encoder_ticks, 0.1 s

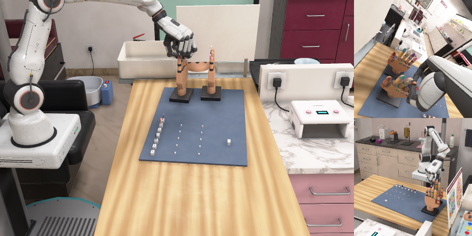R joints -42 18 87 -56 68 52, 605 358 196, 1 -2 -100, 97 -23 1, 2, tips 24 48 153, 26 80 156, 9 64 89, -15 61 79, -31 59 72. Torso joints 434. Base. Camera 724 -1218 823, -8 86 -50, 100 8 -2
1565,2255,3041,1411,2823,2642,2,24,48,153,26,80,156,9,64,89,-15,61,79,-31,59,72,434,0,0,2048

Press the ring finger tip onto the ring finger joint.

1565,2259,3043,1412,2824,2642,0,26,66,146,29,63,147,9,64,89,-15,61,79,-30,59,72,433,0,0,2048
